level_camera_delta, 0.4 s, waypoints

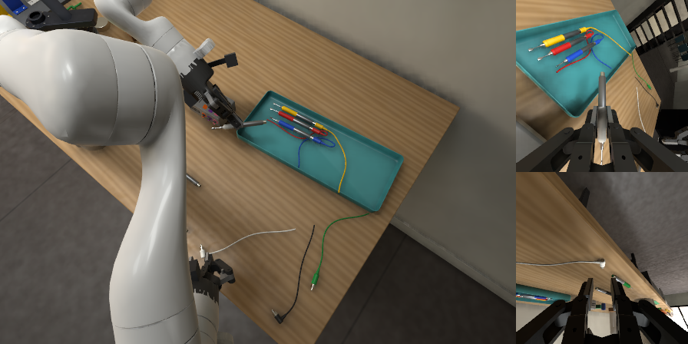R -126 581 58, -15 81 57, -97 0 -25, 26. L -69 558 381, 61 66 -43, 11 -62 -78, 11. Camera 654, -2 92 40, 100 2 0

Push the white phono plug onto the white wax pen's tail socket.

R493542528501498500500 L500500499500500500489
